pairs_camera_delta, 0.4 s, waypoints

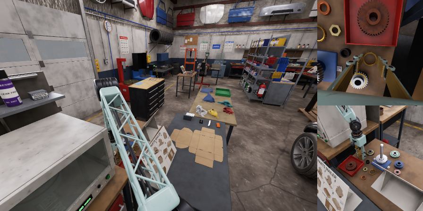R -398 515 1156, 0 90 43, -40 39 -83, 56. Camera 989, 0 -90 -43

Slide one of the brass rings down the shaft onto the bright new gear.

position x=+2 y=-148 z=-51 rotation rx=+0.1 ry=+0.0 rz=+0.0 grip=-13
